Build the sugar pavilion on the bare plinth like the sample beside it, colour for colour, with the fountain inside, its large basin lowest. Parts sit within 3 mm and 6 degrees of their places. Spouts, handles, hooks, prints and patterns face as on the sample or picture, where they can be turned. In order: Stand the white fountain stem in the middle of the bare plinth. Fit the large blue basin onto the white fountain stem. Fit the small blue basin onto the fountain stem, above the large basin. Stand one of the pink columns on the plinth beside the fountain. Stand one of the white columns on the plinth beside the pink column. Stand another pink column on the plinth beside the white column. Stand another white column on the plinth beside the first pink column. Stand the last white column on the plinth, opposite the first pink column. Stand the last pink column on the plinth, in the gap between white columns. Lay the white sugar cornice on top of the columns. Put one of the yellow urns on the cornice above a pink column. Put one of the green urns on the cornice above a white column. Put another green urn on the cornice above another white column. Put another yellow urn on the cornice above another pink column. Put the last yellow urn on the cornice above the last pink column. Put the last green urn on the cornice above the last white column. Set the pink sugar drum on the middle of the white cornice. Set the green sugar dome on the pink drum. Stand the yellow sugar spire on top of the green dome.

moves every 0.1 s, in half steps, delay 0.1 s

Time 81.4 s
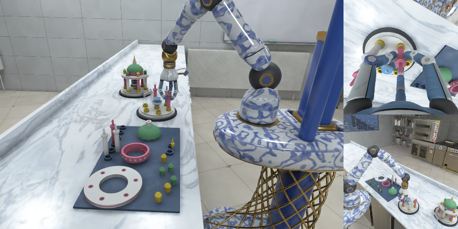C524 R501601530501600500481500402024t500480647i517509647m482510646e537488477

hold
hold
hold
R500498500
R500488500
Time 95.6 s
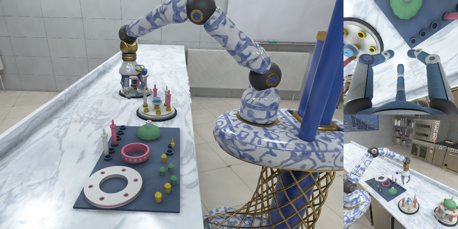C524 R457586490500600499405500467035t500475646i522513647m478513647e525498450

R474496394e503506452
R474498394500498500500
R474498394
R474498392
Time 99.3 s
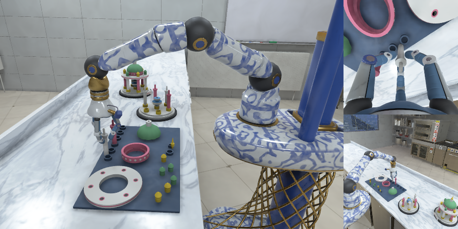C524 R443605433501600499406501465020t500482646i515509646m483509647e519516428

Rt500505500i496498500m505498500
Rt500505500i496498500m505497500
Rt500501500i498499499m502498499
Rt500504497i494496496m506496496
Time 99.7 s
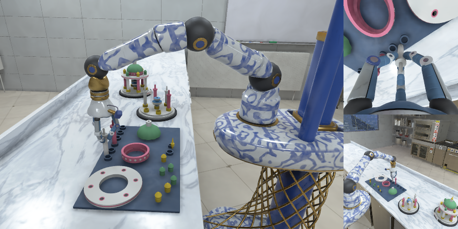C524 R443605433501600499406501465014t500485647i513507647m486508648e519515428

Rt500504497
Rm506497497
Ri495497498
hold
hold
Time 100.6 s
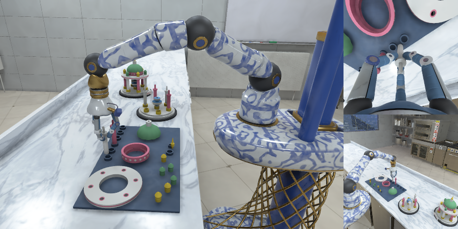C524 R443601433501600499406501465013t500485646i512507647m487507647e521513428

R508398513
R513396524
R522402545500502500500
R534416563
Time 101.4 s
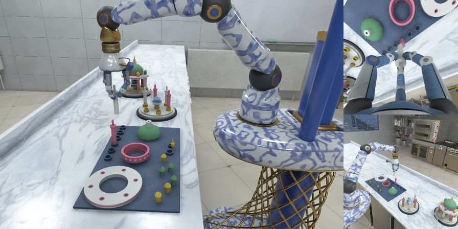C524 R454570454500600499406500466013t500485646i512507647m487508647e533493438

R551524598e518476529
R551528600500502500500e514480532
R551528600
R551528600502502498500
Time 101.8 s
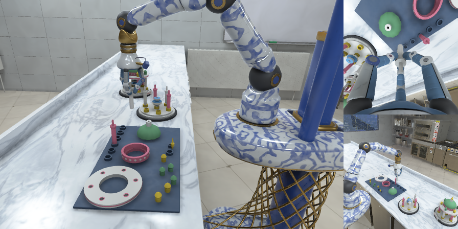C524 R465575475500600499405500468013t500485646i512507647m487508647e537488445

R551530600502502498500
R549530598
R551528598
R551528596502502500500e491504537
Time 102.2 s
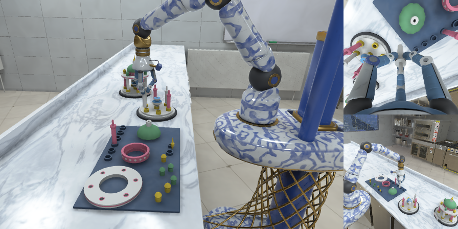C524 R476581496501600499405500469013t500485646i512507647m487508647e537487454

R550528594
R545530587502502498500
R533538565
R521544539
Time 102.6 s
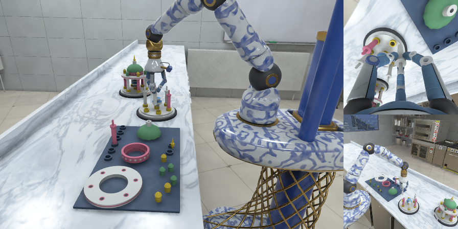C524 R486588516501600500405501470013t500485646i512507647m487507647e534489462

R510538517
R503524506
hold
hold
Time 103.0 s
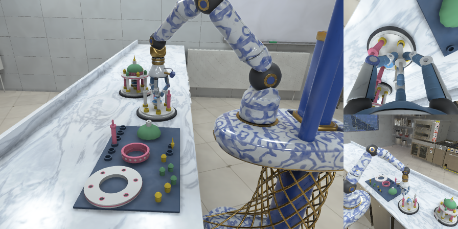C524 R488595519501600500405501470013t500485646i512507647m487507647e532491464

hold
R500500500
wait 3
R500500500498500502500
R500504500
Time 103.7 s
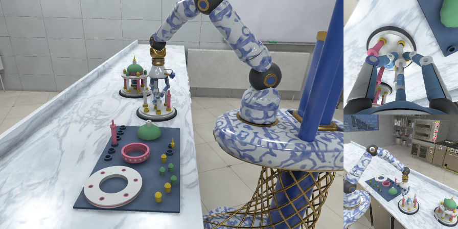C524 R488595519501600500405501470013t500485646i512507647m487507647e532491464

R500506500496500501500
R500506500496500501500
R500506500
R502508500
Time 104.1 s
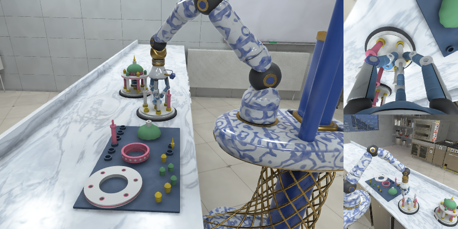C524 R488596519500600498405499470013t500485646i512507647m487507647e531491466

R500508500
R500508500
R500508500
R500508500
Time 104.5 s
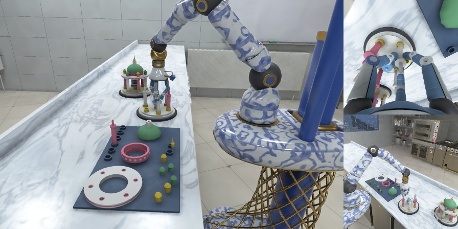C524 R488598519500600498405499470013t500485646i512507647m487507647e531492466

R500508500
R502510500
R502508500
R500506500
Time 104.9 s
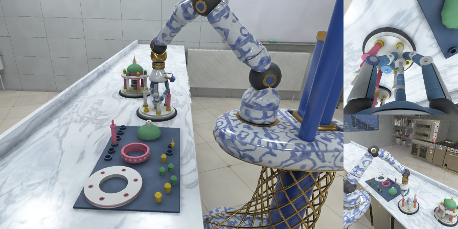C524 R488600519500600498405499470013t500485646i512507647m487507647e530493466

hold
Rt500503499i495496497m506498498
hold
hold
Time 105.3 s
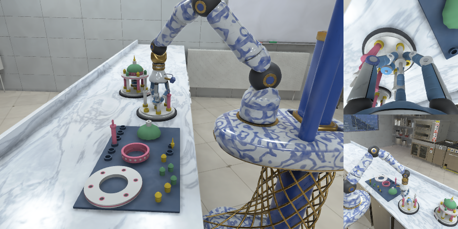C524 R488601519500600498405499470013t500485646i512507646m487508647e530493466

Rt500502500i497498499m503499499
Rt500501500i500501500m499500500
Rt500499500i501501500m499501500
Rt500498500i501501500m498501500
Rt500497500i502501500
Rt500497500i503501500m497501500
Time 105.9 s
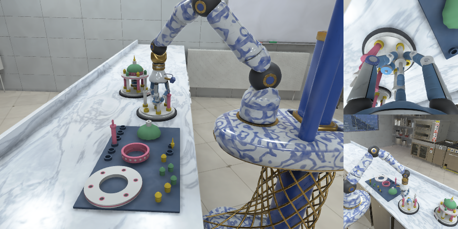C524 R488601519500600498405499470018t500483647i514508647m485509647e530493466

Rt500492500i508505500m493504500
hold
hold
hold
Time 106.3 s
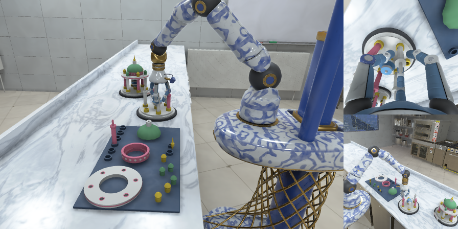C524 R488601519500600498405499470033t500475647i521512647m479512647e530493466

hold
hold
R500494500
R500484500
R498464498e512488489
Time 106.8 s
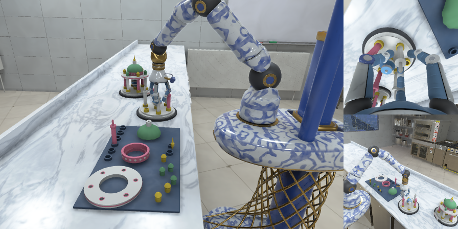C524 R488600519500600498405499470034t500475647i522513647m478512647e530492466

R495440491e521480483
R484430472e524476475
R469436447e521480467
R455456427e512490459
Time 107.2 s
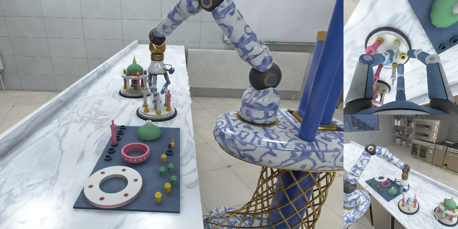C524 R484586513499600498405499470034t500475647i522513647m478512647e535488461

R451480417
R448494410500498500500
R446500410
R446502410500498500500
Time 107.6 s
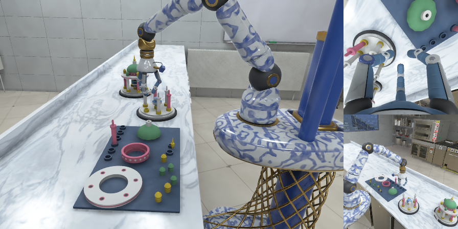C524 R473584495500600498405499469034t500475647i522513647m478512647e535488452

R448504410
R448502410e483522459
R446500410
R448502410500498500500
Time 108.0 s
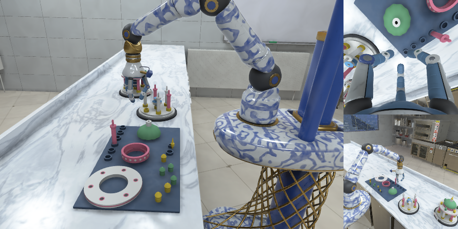C524 R462584475500600499405500469034t500475647i522513647m478512647e531493444

R448502410
R449502412
R453504419500498502500
R461512434
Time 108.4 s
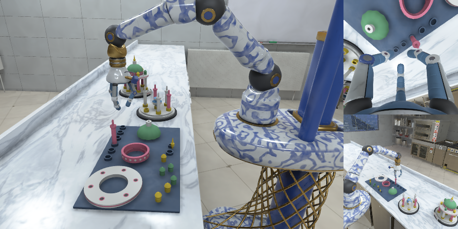C524 R451585457501600499405500467034t500475647i522513647m478512647e527499438

R474526454
R485530476
R493524491
R498514498500500500500
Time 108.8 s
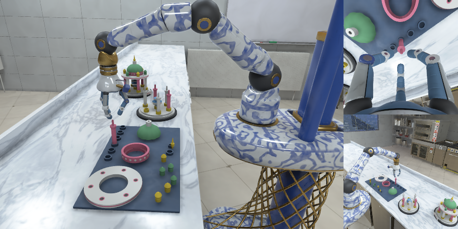C524 R447590451500600499406500467034t500475647i522513647m478512647e524504435

R500506500
hold
hold
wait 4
R500510500e497506492
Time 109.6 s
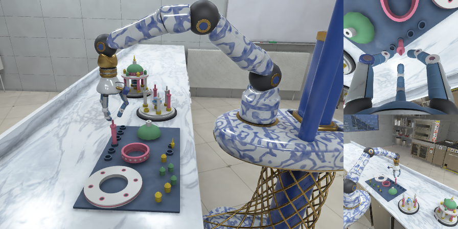C524 R447591451500600499406500467034t500475647i522513647m478512647e523504435

R500522500
R500536500
R500542500500498500500
R500546500
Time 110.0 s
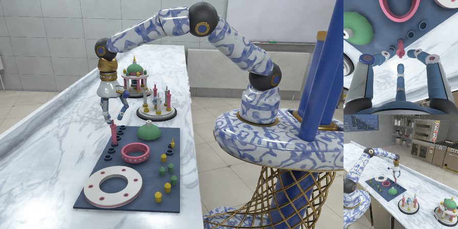C524 R447597450501600499406500467034t500475647i522513647m478512647e522507434

R500544500
R502532500
R502518500
R500508500
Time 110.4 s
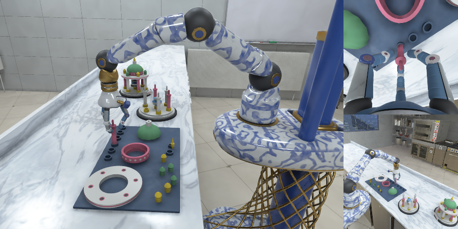C524 R447605450501600499406500466034t500475647i522513647m478512647e520510434

hold
hold
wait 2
Rt500503500i497498500m503498500
Rt500506500i495497500m505497500
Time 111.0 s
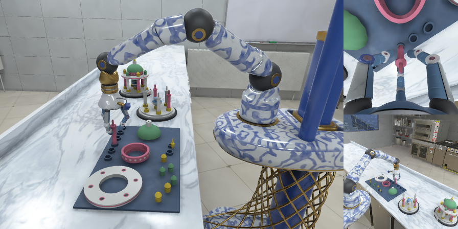C524 R447605450501600499406500466033t500475647i521512647m479512647e520510434

Rm505497500
Rt500506500i495497500m505497500
Rt500505500i495497500m505497500
Rt500505500i495497500m505497500
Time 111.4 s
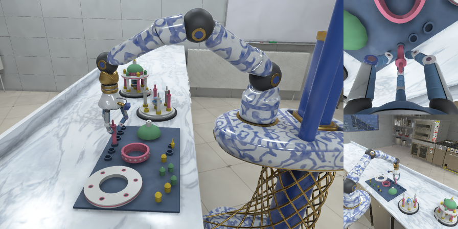C524 R447605450501600499406500466019t500483647i515509647m485509647e520510434

Rt500505500i495497500m505497500
Rt500501499i498499499m502499499
Rt500504498i495497497m506497497
Rt500505497i493496496m507496496
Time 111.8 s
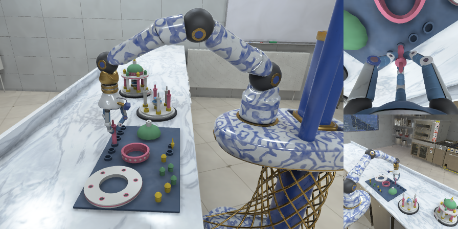C524 R447605450501600499406500466014t500485647i513507647m487507647e520510434

Ri494497497
hold
Rt500504498
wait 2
R500486500
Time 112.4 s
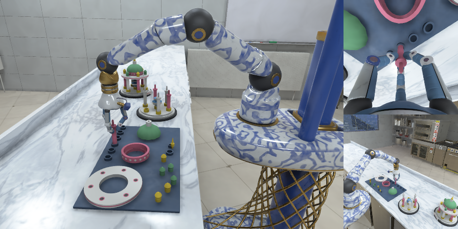C524 R447605450501600499406500466013t500485646i513507647m487507647e520510434

R501472504
R507452519
R515442540500502500500
R523454570500504500500e515470524
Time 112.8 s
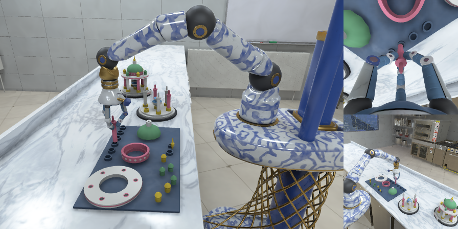C524 R448598453500600499406500466013t500485646i513507647m487507647e523505436

R530476593500506498500
R534488606500506498500
R536490608500506500500
R536490606502506500500
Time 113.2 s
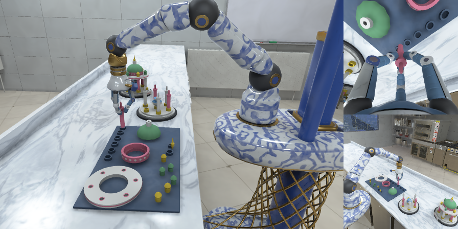C524 R454593473500600499405500470013t500485646i513507647m487507647e524500444

R536490606502508498500
R536490606500508498500e498494542
R536490606500506500500e498496544
R534492604500506500500e498498546
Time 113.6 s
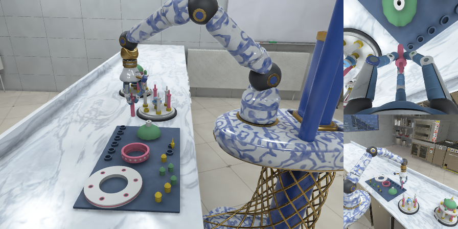C524 R462591495501600499403500475013t500485646i513507647m487507647e525498454

R534490604502506500500e497502550
R533492601502506500500
R532496593500506500500
R523512570
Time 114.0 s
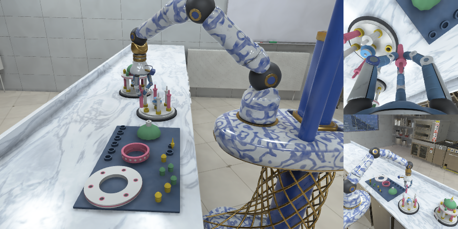C524 R469589517500600499402500479013t500485646i513507647m487507647e524498465

R514530544500502498500
R507530521502502498500
R503522506502502500500i493497497m505495497
R500510500
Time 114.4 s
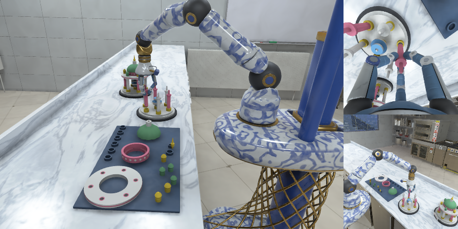C524 R472594525501600499402501481013t500485646i513507647m487507647e522501469

hold
R500500500
hold
hold
hold
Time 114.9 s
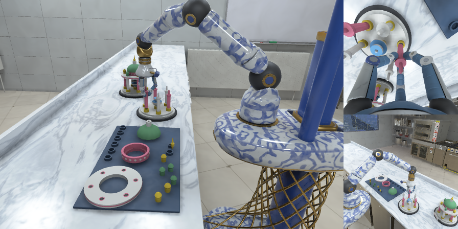C524 R472595525501600500402501481013t500485646i513507647m487507647e522501469

hold
R500500500
R500502498500500502500
R500504498
R500504500500500502500
R502506500500500502500
R502508500i494497497m506497497
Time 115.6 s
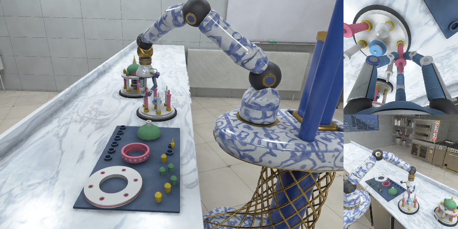C524 R472596525499600499402499481013t500485646i513507647m487507647e523501469

R500508500
R500510500
R500510500
R502508500
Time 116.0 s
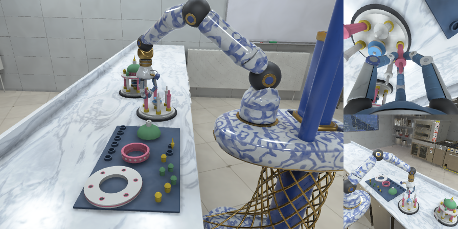C524 R472598525499600499402499481013t500485646i513507647m487507647e522502469

R500508500
R500510500
R500508500
R500506500
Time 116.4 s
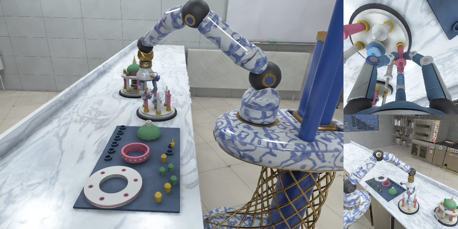C524 R472600525499600499402499481013t500485646i513507647m487507647e522502470

hold
hold
hold
Rt500502499i497498498m503498498
Rt500501500i499500500m501500500
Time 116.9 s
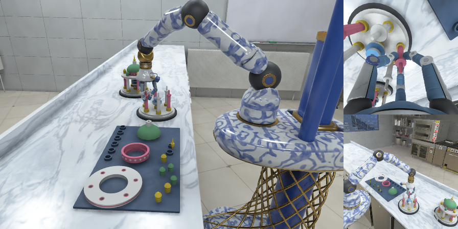C524 R472601525499600499402499481014t500485646i513507647m487507647e521503470

Rt500499500i501501500m499500500
Rt500498500i501501500m499501500
Rt500497500i502501500m498501500
Rt500497500i502501500m497501500
Rt500492500i507504500m492504500
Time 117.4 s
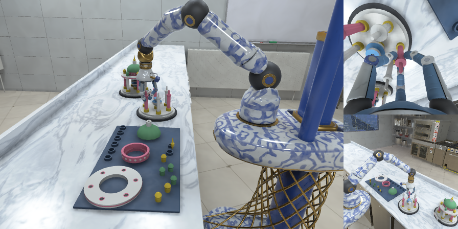C524 R472601525499600499402499481019t500482647i515508647m485508647e521503470

Rt500487500i511507500m489507500
Rt500484500i515509500m486509500
Rt500485500i515509500m486509500
hold
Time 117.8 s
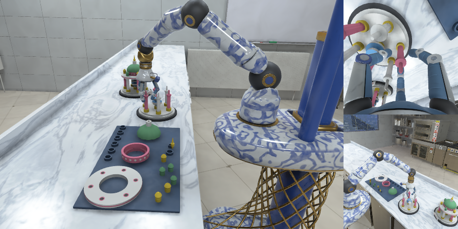C524 R472601525499600499402499481053t500464647i529517647m471517647e521503470

hold
hold
hold
R502494500
R502482500
